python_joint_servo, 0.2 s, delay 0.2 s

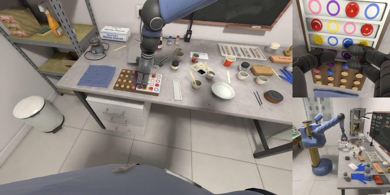R joints 122 10 -119 118 -49 9 16, 618 126 33, 11 15 -98, -99 -1 -11, 22, tips 0 -23 159, 15 21 161, -15 21 160. Torso joints 481. Base. Head 11 53. Camera 129 12 528, 59 12 -80, 19 -98 0
arm.servo_j([2.123, 0.166, -2.077, 2.066, -0.856, 0.151, 0.284])
arm.gripper.move(0.022)
arm.move_thumb(0.000, -0.023, 0.159)
arm.move_index(0.015, 0.021, 0.161)
arm.move_middle(-0.015, 0.021, 0.160)
torso.move(0.481)
base.move(0.000, 0.000, 0.000)
head.move(0.195, 0.924)

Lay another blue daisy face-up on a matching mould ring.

arm.servo_j([2.143, 0.168, -2.073, 2.066, -0.855, 0.173, 0.287])
arm.gripper.move(0.021)
arm.move_index(0.015, 0.022, 0.160)
